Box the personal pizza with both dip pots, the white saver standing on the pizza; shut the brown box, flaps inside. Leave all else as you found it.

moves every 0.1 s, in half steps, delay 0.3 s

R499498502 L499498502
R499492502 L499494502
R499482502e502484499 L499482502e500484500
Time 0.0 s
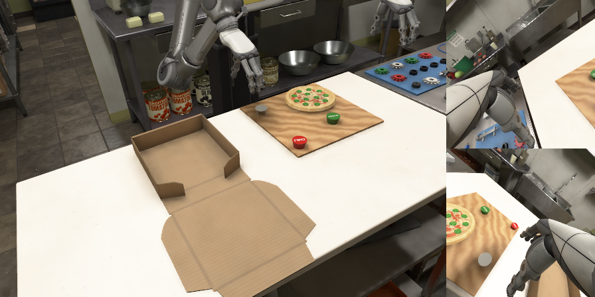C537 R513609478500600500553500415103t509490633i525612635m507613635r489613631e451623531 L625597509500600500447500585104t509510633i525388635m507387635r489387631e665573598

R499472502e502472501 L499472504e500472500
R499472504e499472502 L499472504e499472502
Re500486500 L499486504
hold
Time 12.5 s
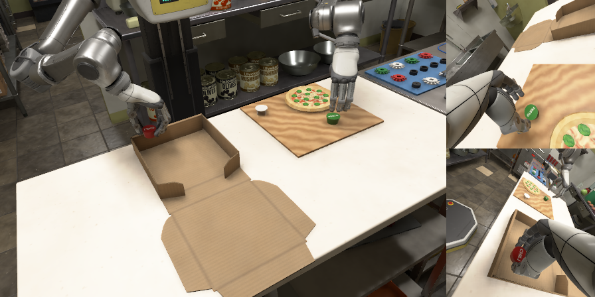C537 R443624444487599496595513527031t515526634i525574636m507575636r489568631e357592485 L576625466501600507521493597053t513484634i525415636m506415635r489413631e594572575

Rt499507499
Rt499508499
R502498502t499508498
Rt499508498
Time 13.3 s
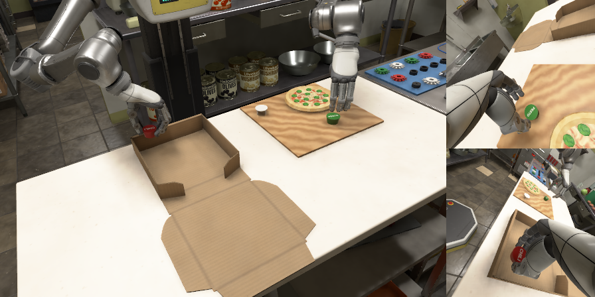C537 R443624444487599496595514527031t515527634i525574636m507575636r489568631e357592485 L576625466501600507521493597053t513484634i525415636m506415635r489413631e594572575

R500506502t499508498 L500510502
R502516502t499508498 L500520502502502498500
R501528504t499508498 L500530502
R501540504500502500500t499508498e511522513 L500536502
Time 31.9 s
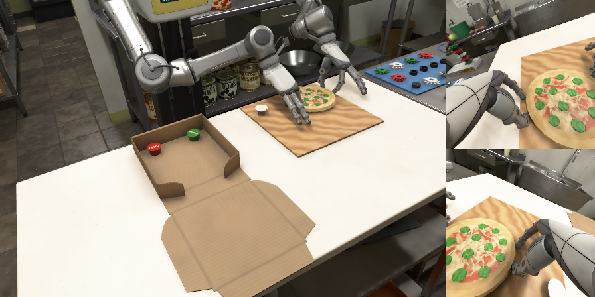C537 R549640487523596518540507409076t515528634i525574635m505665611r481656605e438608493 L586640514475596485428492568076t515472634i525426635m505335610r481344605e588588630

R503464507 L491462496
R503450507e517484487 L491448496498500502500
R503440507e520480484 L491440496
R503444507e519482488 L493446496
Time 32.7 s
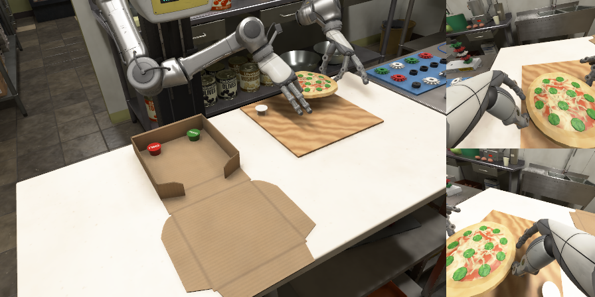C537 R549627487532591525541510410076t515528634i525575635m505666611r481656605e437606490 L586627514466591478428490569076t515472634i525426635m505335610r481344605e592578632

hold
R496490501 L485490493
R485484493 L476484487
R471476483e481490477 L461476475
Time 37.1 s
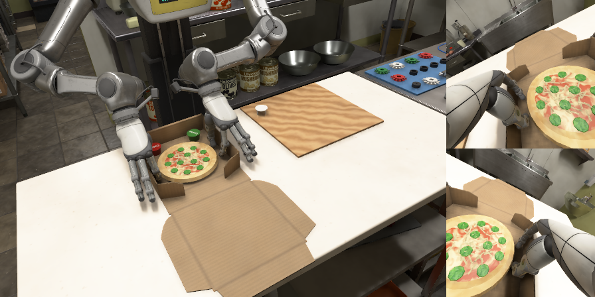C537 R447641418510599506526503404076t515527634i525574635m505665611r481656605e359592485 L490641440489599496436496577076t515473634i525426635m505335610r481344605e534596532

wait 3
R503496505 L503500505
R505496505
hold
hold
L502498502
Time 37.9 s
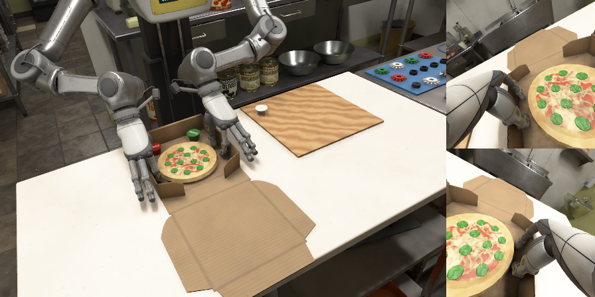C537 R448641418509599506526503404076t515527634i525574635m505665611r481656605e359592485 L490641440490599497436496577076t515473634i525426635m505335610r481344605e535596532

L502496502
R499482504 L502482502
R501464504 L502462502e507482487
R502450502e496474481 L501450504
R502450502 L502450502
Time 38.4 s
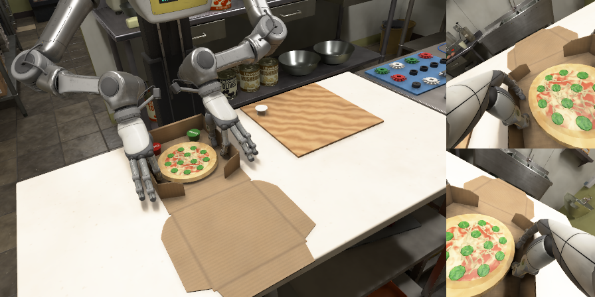C537 R448640418509599506526504404076t515527634i525574635m505665611r481656605e359592485 L490640440490599497436496577076t515473634i525426635m505335610r481344605e535595532

R500464502 L500466502
hold
hold
hold
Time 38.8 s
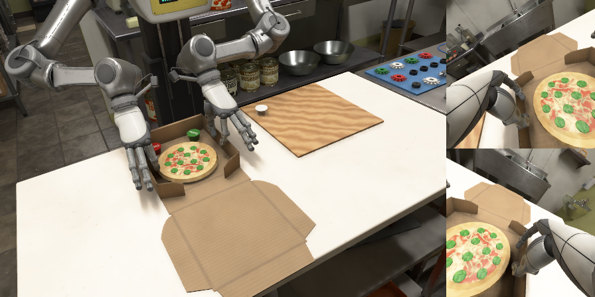C537 R448631418509599506526503404076t515527634i525574635m505665611r481656605e357588482 L491631440490599496436496577076t515473634i525426635m505335610r481344605e536592530

R502484502t498490501i500509500m501487511r503486513 L503484505t497518500i500489500m500513512r503514513
R502470502500498500500t497480500m502443525r508452526 L506470508t497522499i500487500m502557525r508547526
R505456503498492498500t498485500i500508500m502441522r507451523 L515458516500504500500t498515499m502559523r507549523
R509452504495482495500t499493499m501453511r504462512 L523454526500508498500t500503499m501547511r504539512
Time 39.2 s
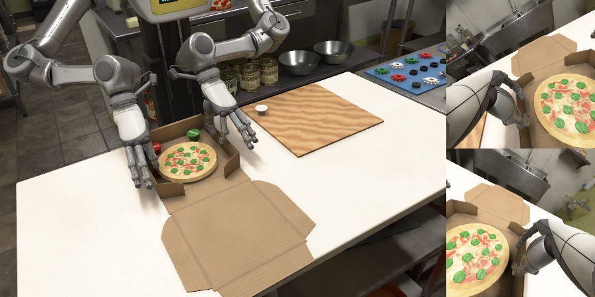C537 R448630418509599506526504404077t514526634i525576635m505663613r481654608e357587481 L491630440490599497436496577079t514475634i525424635m505337612r481346608e537592530

R516458502492470492500t500499500r501484502 L532462540500514498500t500498500r501517502e555484512
R522470501488458489500m500491500r500490501 L536476549500518498500t500497500m500509500r500510501e569484522
R526482502489450487500t500501500m500492500r500490500 L539488556501522496500t500498500m500508500r500509500e571492532
R524488501487448487500t501503500m500490500r500489500 L540494558501524496500t500497500m500510500r500510500e567500542
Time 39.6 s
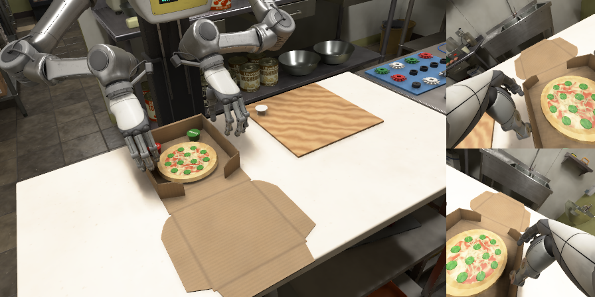C537 R449622418512599504538499408065t512512634i525583635m507602635r488603631e355582480 L495622445491600497440497580068t512489634i525413635m507398635r488397631e544590531

R524490501487448485500t501506499m500490500r500489500 L540496558501524496500t500501500m500511500r500505500e564500545
R524490501487446485500t500502500m500489500r500495500 L540496558501524496500t500499500m500505500r500505500e563498549
R527490500487446485500t500503500m500495500r500495500 L542496561503524497500t500501500m500501500r500504500e561494548
R527488500487446485500t500502500m500495500r500496500 L542496561503524497500t500493500i500504500m500500499e560492550
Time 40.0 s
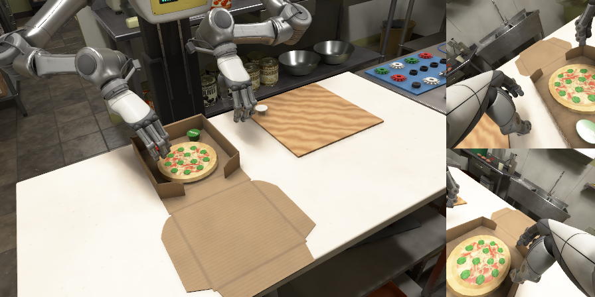C537 R455619417520598501568487428057t513514634i525584635m507592635r489590631e351577480 L503620456493600498454499589060t512487634i525413635m506409635r489408631e559589540

R525490499487448485500t500507499i500496499m500499499 L542496559501524496500t500499500i500501500m500502500r500501500e558490552
R523490497487448485500t500500499i500501500m500499500r500499500 L540494558501524496500t500495500i500503500m500502500r500501500e555488555
R525490497487448485500t500499500i500501500m500499500r500499500 L540494560501524496500t500502500i500498500m500502501e555484557
R529486500487446485500t500498500 L540494558501524496500e554480559
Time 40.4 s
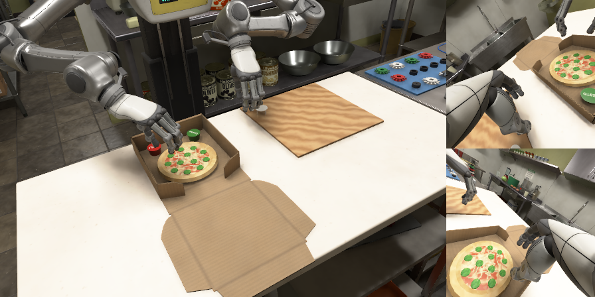C537 R461617417529596501588474461049t513518634i525583635m507585635r489585631e351568475 L511619468496600499471500596055t513484634i525415635m507411635r489412631e572588551

R528488502489448487500 L539500556503522497500e550480560
R526488502489452487500 L536506551502520498500e542482559
R520492500492462490500 L528520541500516498500
R514494501495474493500 L520532531500512498500
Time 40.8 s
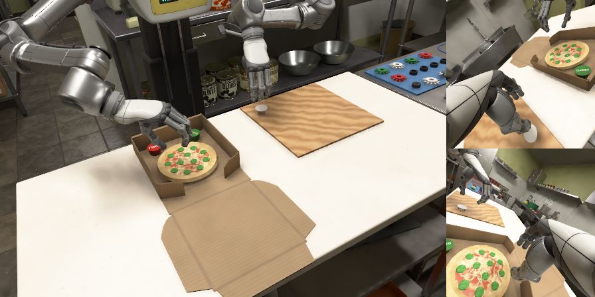C537 R467615416539592506592461503049t513518634i525584635m507584635r489584631e360570470 L521619481499600500489500599056t513485634i525413635m506413636r489412631e583585564

R506496501497486497500 L509534516
L503530507
L500518502
hold
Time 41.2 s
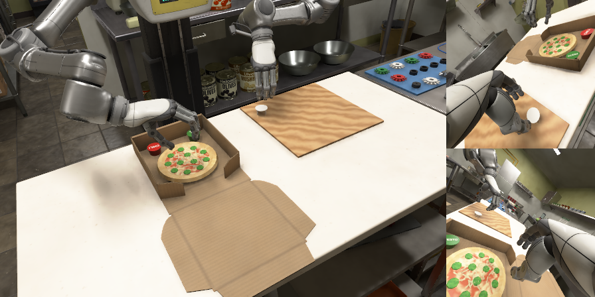C537 R470614416542590509588457519049t513518634i525584635m507584635r489584631e368573468 L524624486500600501496499600056t513485634i525413635m506413636r489412631e587585573

hold
hold
Rt500502500i500499500r500499500 L501506504t500498500i500501500m500501500r500501500
Rt500507500i500496500m500498500 L501518504t500493500i500504500m500503500
Rt500502500i500499500m500499500 L501532504t500498500i500501500m500501500
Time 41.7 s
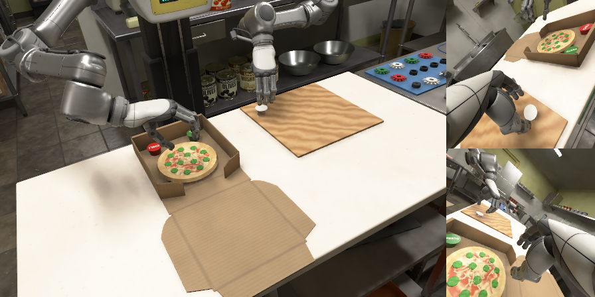C537 R470614416542591509588457519049t513518634i525584635m507584635r489584631e368573468 L524627486500600501496499600056t513485634i525413635m506413636r489412631e586586574

Rt500499500 L501542504500498500500t500501500r500501500
L501544504
L502536502t500502500
L502524502
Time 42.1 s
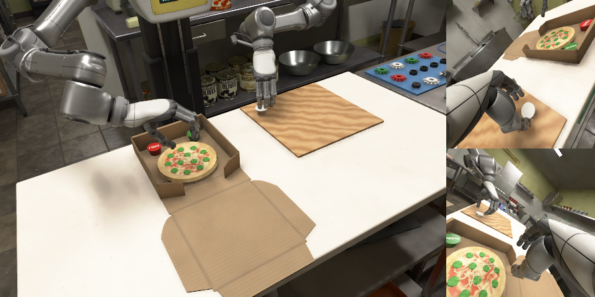C537 R470614416541591509588458519045t514521634i525582635m506582635r489583631e368573468 L524633486500600501496499600051t513482634i525415635m506414636r489413631e585590576

L500512502
L500504502
hold
hold
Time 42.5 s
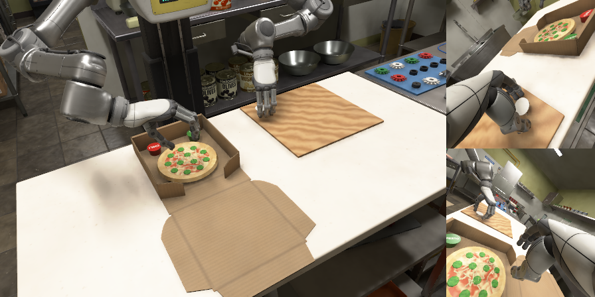C537 R470614416541591509588458519047t513519634i525583635m506582635r489583631e368573468 L524639486500600501495499600054t513484634i525414635m506414636r489414631e583593577

hold
Lt501497500i500503500m500504500r500504500
Lt501493500i500507500m500508500r500507500
Lt502490500i500510500m500506499r500505500
Lt501496500i500505500m500506500r500505500
Lt500497500i500504500m500504500r500505500
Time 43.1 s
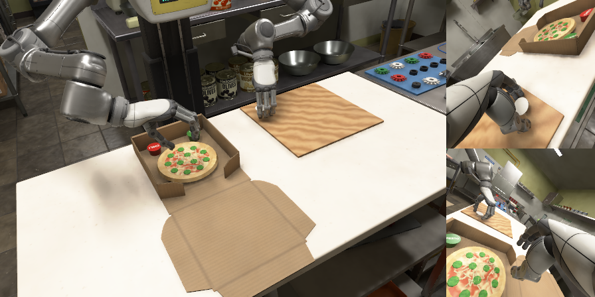C537 R470614416541591509588458519047t513519634i525583635m506582635r489583631e368573468 L524639486500600501495499600048t513482634i525417635m506418636r489417631e583593577

Lt500501500i500501500m500500501
Lt500495499i500504499m500500499
Lt500500501i500501500m500501500
Lt500501500
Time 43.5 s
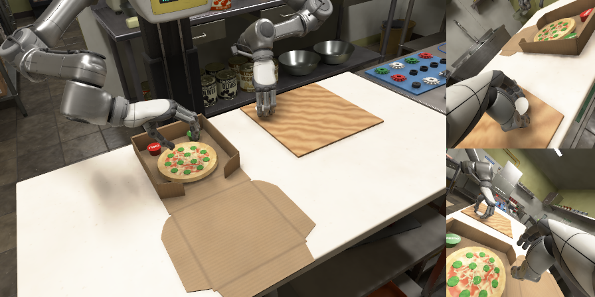C537 R470614416541591509588458519047t513519634i525583635m506582635r489583631e368573468 L524639486500600501495499600037t514476634i525424635m506423636r489424631e583593577

Lt500497500i500501500m500502500
Lt500498500i500500501
Li500499500
L502496502i500499500
L502488500
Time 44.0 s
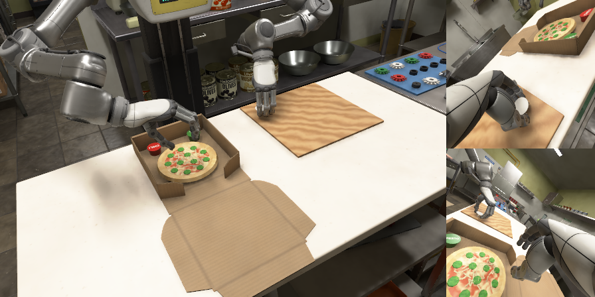C537 R470614416541591509588458519047t513519634i525583635m506582635r489583631e368573468 L524639486500600501495499600032t515473634i525426635m506425635r489424631e583593577

L502476498e509482488
L505464497
L506454493
L504446491
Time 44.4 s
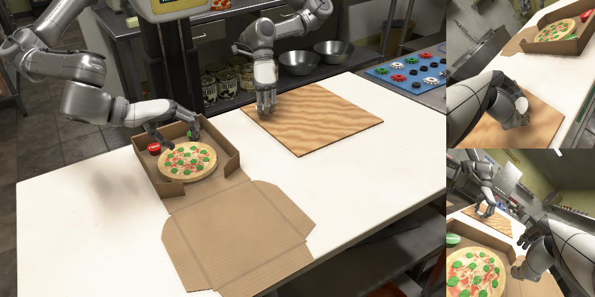C537 R470614416541591509588458519047t513519634i525583635m506582635r489583631e368573468 L525636486500600501495499600033t515474634i525425635m506425635r489424631e584591576

L504446491
L506450493
L505460495
L503470497
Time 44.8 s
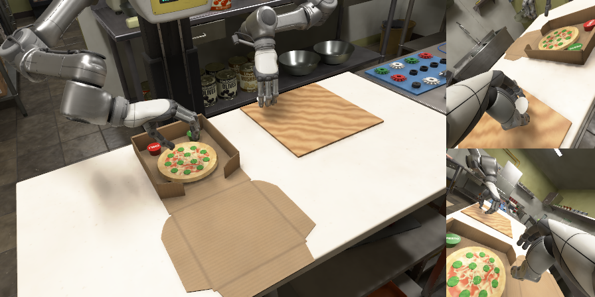C537 R470614416541591509588458519047t513519634i525583635m506582635r489583631e368573468 L526627484500600501495499600033t515474634i525425635m506425635r489424631e586586573

L502482500
L502492502
hold
hold
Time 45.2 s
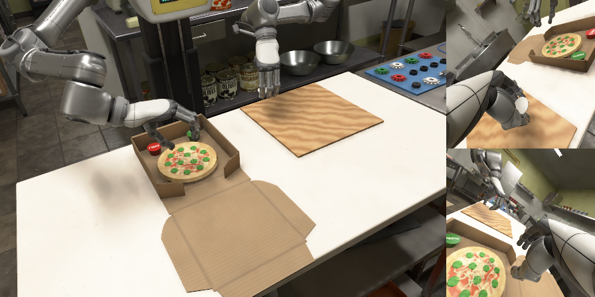C537 R470614416541591509588458519047t513519634i525583635m506582635r489583631e368573468 L526621483500600501495499600033t515474634i525425635m506425635r489424631e587582571

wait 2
B501499500
B502497500
B502496500
B503495500
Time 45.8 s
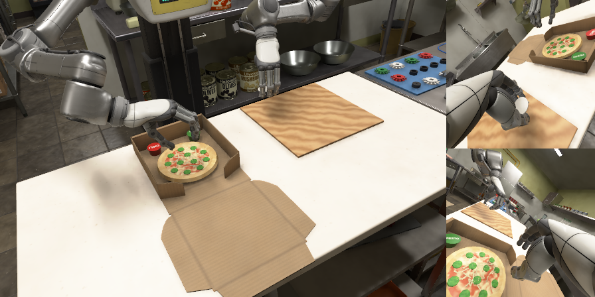C537 R469614416541591509588458519047t513519634i525583635m506582635r489583631e368573467 L526620482500600501495499600033t515474634i525425635m506425635r489424631e587582570

B504493500
B504492500
B504492500
B505492500
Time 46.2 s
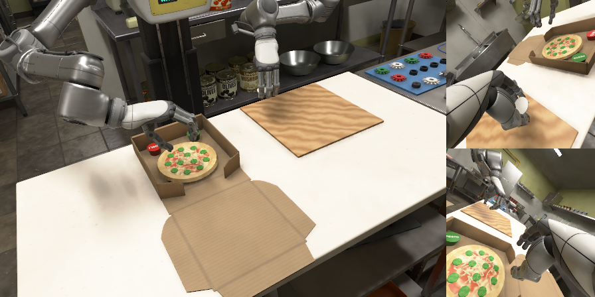C537 R468614414541591509588458519047t513519634i525583635m506582635r489583631e367573465 L525620480500600501495499600033t515474634i525425635m506425635r489424631e586582568

B505491500
B505490500
B505491500
B506491500
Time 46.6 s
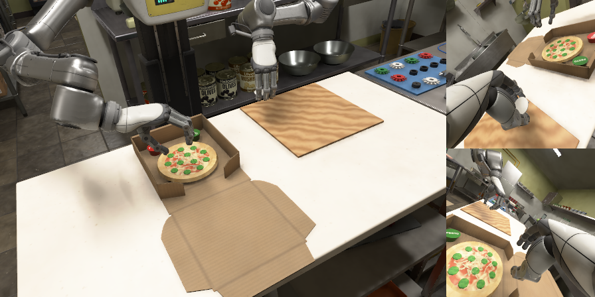C537 R466614411541591509588458519047t513519634i525583635m506582635r489583631e365573462 L523620477500600501495499600033t515474634i525425635m506425635r489424631e584582565

B505492500
B504492500
B504493500
B504494500
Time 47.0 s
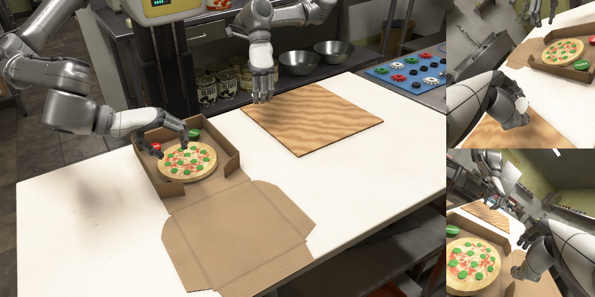C537 R463614406541591509588457519047t513519634i525583635m506582635r489583631e362573458 L520621473500600501495499600033t515474634i525425635m506425635r489424631e582582561

B503496500
B501497500
hold
B500499500
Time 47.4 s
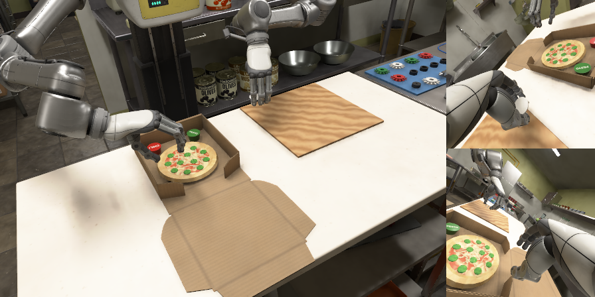C537 R462614404542590509588457519047t513519634i525583635m506582635r489583631e361573456 L519620471500600501495499600033t515474634i525425635m506425635r489424631e580582559

B501499500
B502497500
B502496500
B503495500
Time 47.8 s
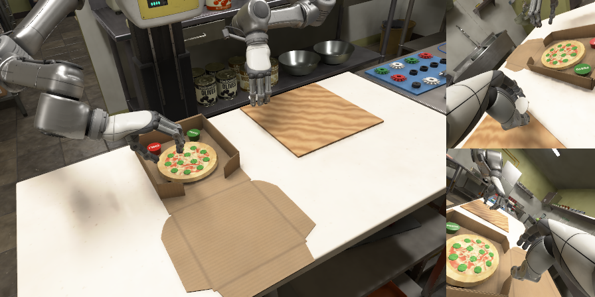C537 R462614404541591509588458519047t513519634i525583635m506582635r489583631e360573455 L519620471500600501495499600033t515474634i525425635m506425635r489424631e580582558

B504494500
B504492500
B504492500
B505491500
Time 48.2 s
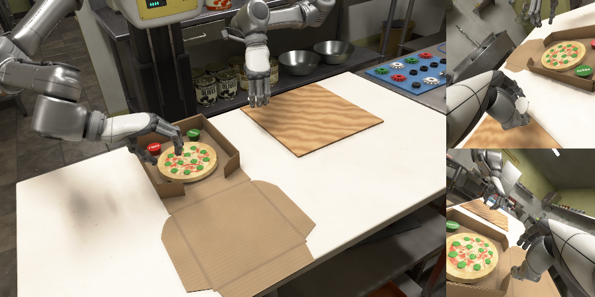C537 R460614402541591509588458519047t513519634i525583635m506582635r489583631e359573453 L517620468500600501495499600033t515474634i525425635m506425635r489424631e578582556

B506491500
B506491500
B505491500
B505491500
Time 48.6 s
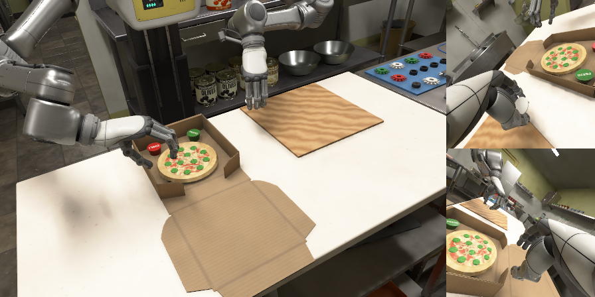C537 R458614399541591509588458519047t513519634i525583635m506582635r489583631e357573450 L515620465500600501495499600033t515474634i525425635m506425635r489424631e576582553

B505491500
B504492500
B503493500
B503494500
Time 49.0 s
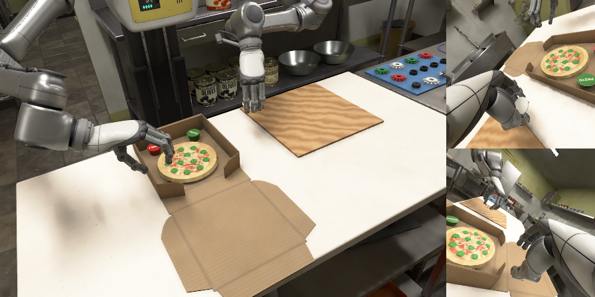C537 R456614394541591509588458519047t513519634i525583635m506582635r489583631e355573446 L512620461500600501495499600033t515474634i525425635m506425635r489424631e574582549

B503495500
hold
B501499500
hold
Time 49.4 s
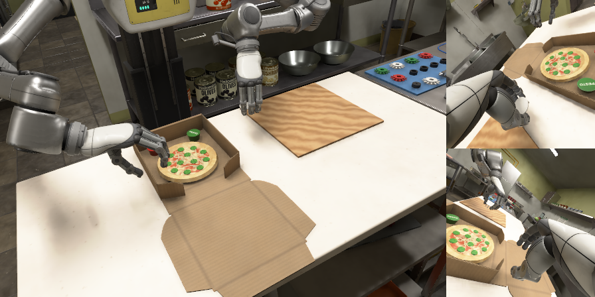C537 R454614392542591509588457519047t513519634i525583635m506582635r489583631e353573444 L511620459500600501495499600033t515474634i525425635m506425635r489424631e572582547

B501498500
B502497500
B502496500
B503495500
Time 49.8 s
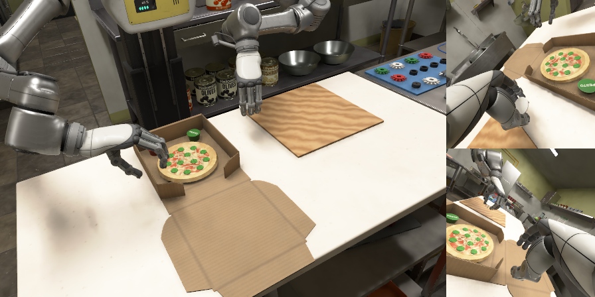C537 R454614392541591509588458519047t513519634i525583635m506582635r489583631e353573443 L511620459500600501495499600033t515474634i525425635m506425635r489424631e572582546

B504493500
B505492500
B504492500
B505492500
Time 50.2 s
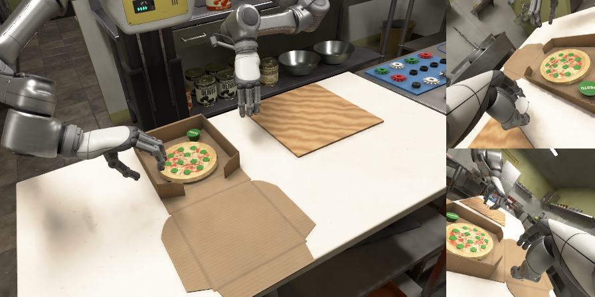C537 R453614390541591509588458519047t513519634i525583635m506582635r489583631e351573441 L510620456500600501495499600033t515474634i525425635m506425635r489424631e571582544

B505491500
B505490500
B505491500
B505491500
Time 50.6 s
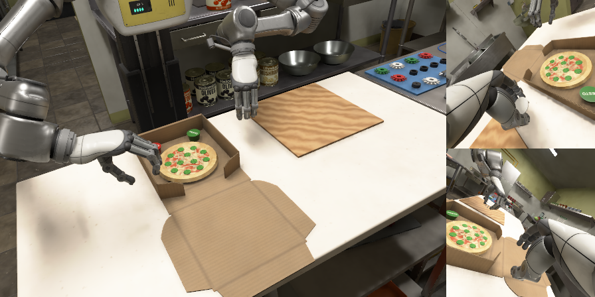C537 R450614386541591509588458519047t513519634i525583635m506582635r489583631e349573438 L507620453500600501495499600033t515474634i525425635m506425635r489424631e568582541

B505492499
B504493500
B504494500
B503495500
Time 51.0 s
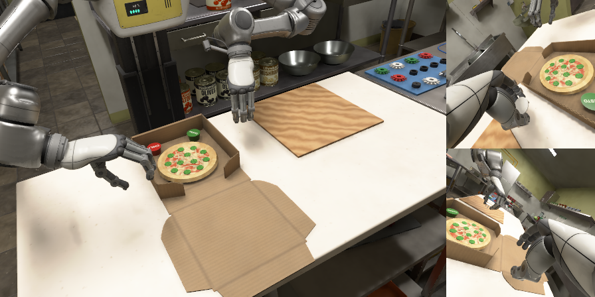C537 R448614383541591509588458519047t513519634i525583635m506582635r489583631e347573434 L505621449500600501495499600033t515474634i525425635m506425635r489424631e566582537

B502496500
hold
R501496504
B501499500
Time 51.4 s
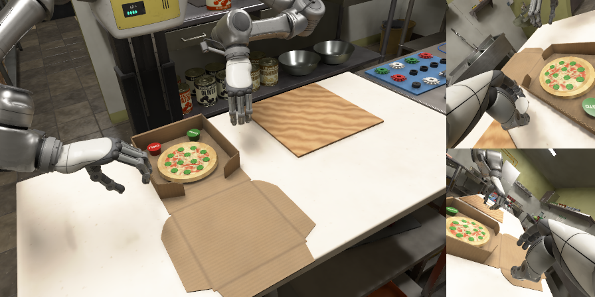C537 R447614380542591509588457519047t513519634i525583635m506582635r489583631e345573432 L503621447500600501495499600033t515474634i525425635m506425635r489424631e565582535

B502498500
B502496500
B502495500
B503494500
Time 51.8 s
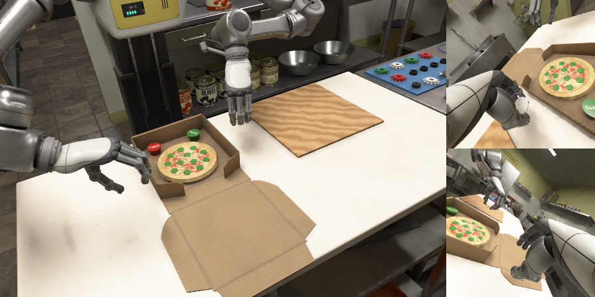C537 R446614380541591509588458519047t513519634i525583635m506582635r489583631e345573431 L503620446500600501495499600033t515474634i525425635m506425635r489424631e564582534

B504493500
B505492500
B505491500
B505491500
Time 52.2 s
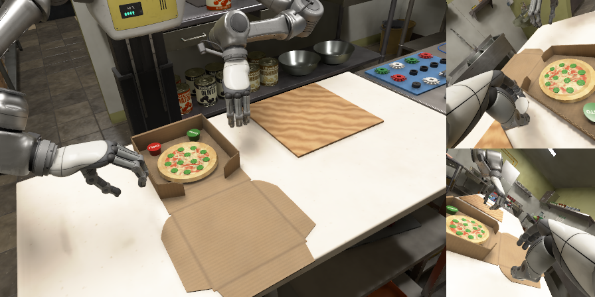C537 R445614378541591509588458519047t513519634i525583635m506582635r489583631e344573429 L502620444500600501495499600033t515474634i525425635m506425635r489424631e563582532

B505491500
B506491500
B505491500
B505491500
